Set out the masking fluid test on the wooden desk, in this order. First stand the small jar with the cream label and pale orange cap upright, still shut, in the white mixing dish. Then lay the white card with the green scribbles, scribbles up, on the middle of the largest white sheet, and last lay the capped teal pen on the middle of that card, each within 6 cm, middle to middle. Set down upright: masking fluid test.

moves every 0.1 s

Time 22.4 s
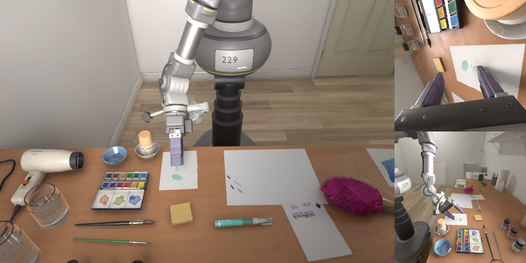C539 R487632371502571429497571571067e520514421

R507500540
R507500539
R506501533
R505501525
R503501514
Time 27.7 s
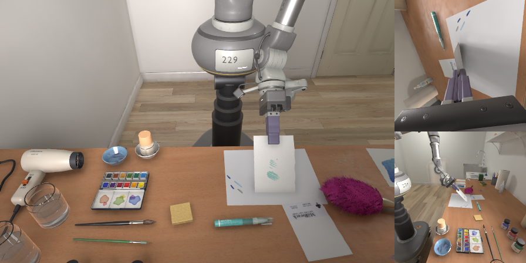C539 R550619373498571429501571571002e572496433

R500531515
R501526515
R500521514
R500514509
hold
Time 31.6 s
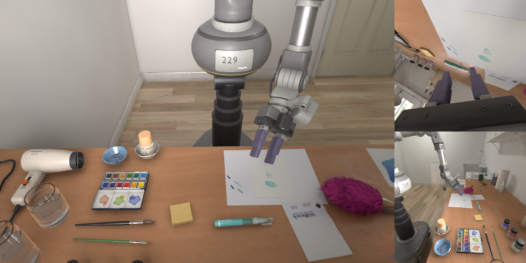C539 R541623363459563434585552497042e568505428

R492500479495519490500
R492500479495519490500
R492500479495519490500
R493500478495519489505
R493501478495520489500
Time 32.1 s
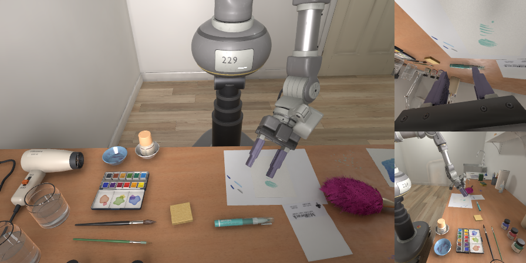C539 R538623354451566443587537468048e565509426

R493500478494520489500
R493500479494520489500
R493500479494519490505
R494501479495519489500
R493501479495519490500
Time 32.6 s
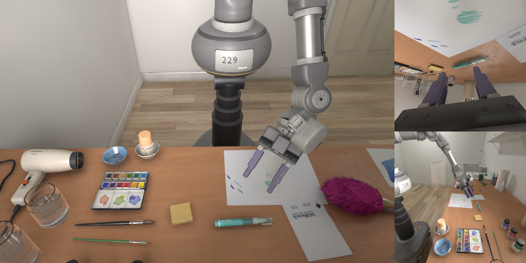C539 R535624345446570453578520441053e558514422

R494501479495519489500
R494501479494519490504
R494501479494519490500
R494501480495518490500
R496500484496514492500
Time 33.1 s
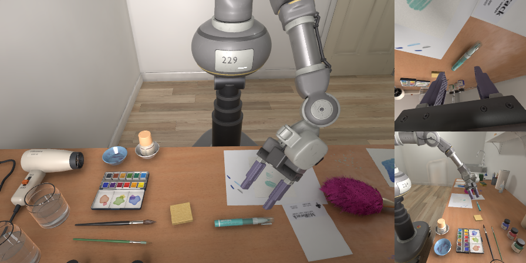C539 R533625336445575464559504420057e550524419

R497500489497510494500
R499500494498505497500
R499499497
hold
hold
hold
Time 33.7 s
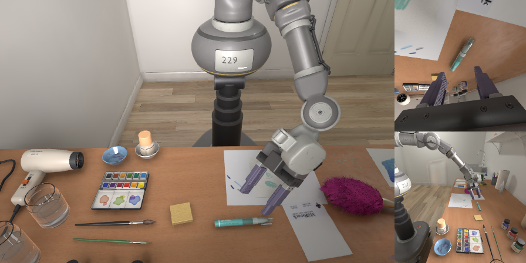C539 R532625333446577465554500416057e548528419

R492506496
R485512491
R479521488
R481525488
R487527492
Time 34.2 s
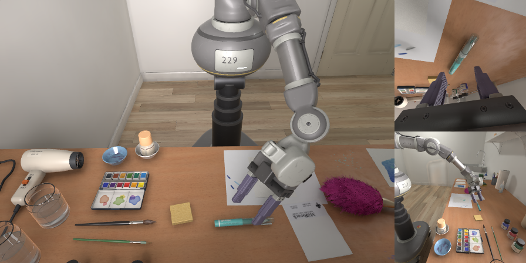C539 R526630330446577466554501416057e544538418

R493525495499500500500
R498516498
hold
hold
R501500501500500500460
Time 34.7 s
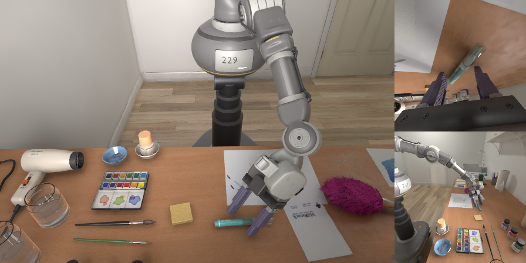C539 R525637329446577465554500416057e544547420

R500500500500500500460
R500500500500500500460
hold
hold
R500499501500500500467
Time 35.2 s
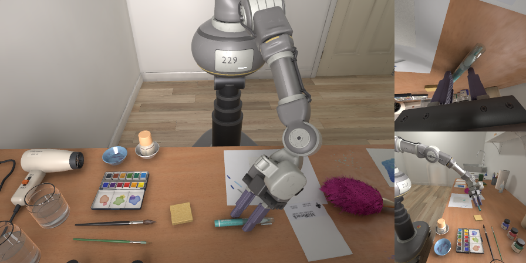C539 R525637328446576465554500416023e544547420

hold
hold
hold
R500501501500500500495
hold
hold
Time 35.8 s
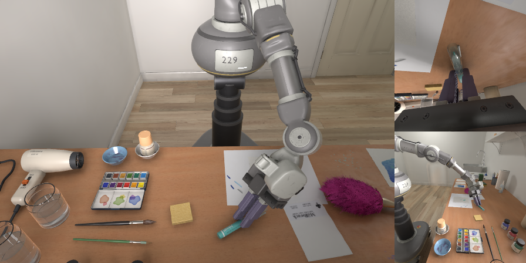C539 R525637329446576465554500416014e544546419

hold
R500491501
R501481502
R506468507500498500500
R512466517500495500500
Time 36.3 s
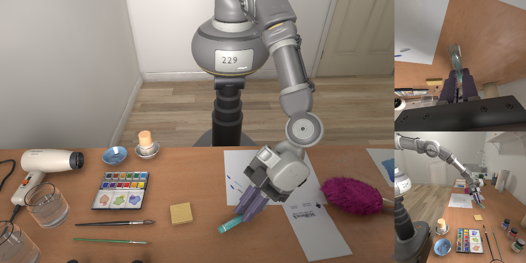C539 R526630330446576464555500416014e544539418

R520473529500489500500e514429502
R526485539501483500500
R531495547501479500500
R534500552501478500500
R536501555501478500500
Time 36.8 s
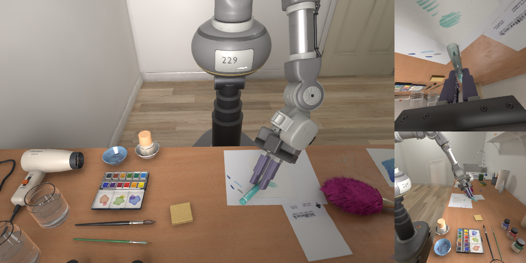C539 R538625347458576450575499434014e554511422

R535502554502479500500
R529505545502482500500
R522509534501485500500
R515517522
R511524514500495499500
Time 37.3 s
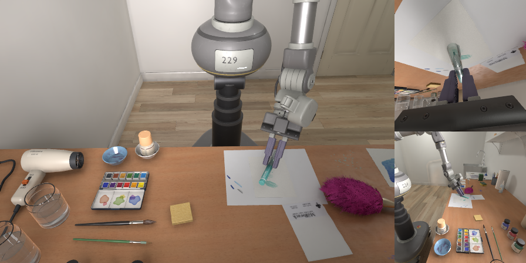C539 R548629364469576443588500453014e562504426

R505528508
R502526503
R500517501
hold
hold
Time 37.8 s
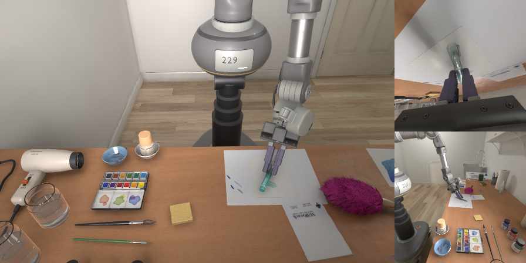C539 R549636365471576443589499454014e562511424

hold
hold
R500500500
hold
hold
hold
R500500500500500500522
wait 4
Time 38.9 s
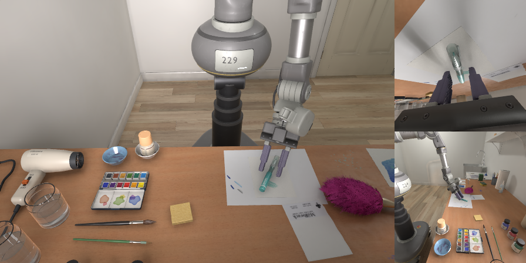C539 R549637365471577443589500454036e562511424

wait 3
R500499501
R501493502
R502486505500500500505
R505474510
R508464516500500500519
R512459523
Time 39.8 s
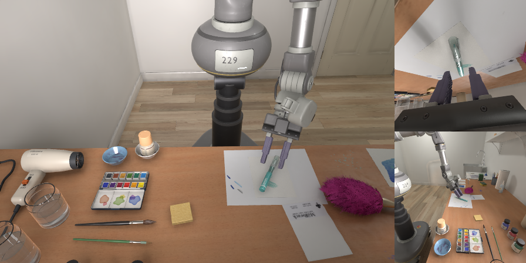C539 R550629368471577443589499454041e563504426

R515457529500500501524
R517460531
R516463530501500501505
R513470525
R509478518
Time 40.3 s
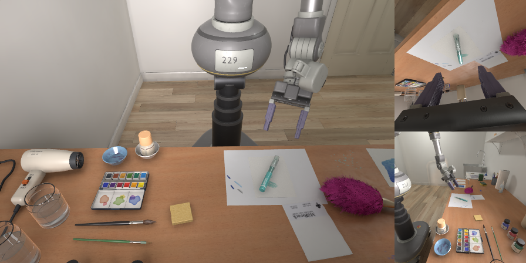C539 R557612380471577443589500454070e567486436

R505487511500501500500
R503494505
hold
R500500500500500500500
hold
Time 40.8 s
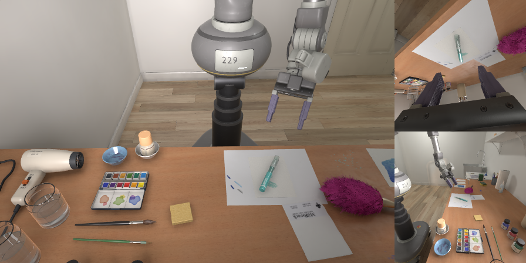C539 R558609383470577443589500454070e568483439

hold
R500499500
hold
hold
hold
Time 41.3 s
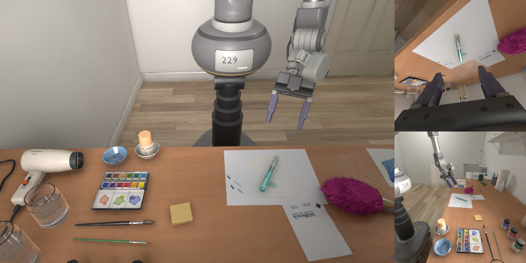C539 R558609383470577443589500454070e568483439

hold
hold
hold
hold
hold
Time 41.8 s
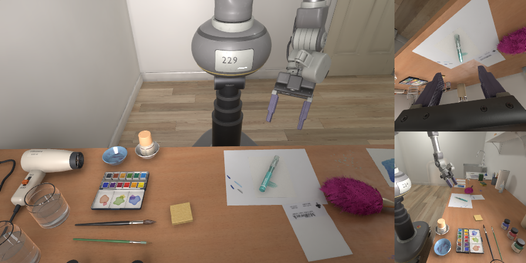C539 R558609383470577443589500454070e568483439

done
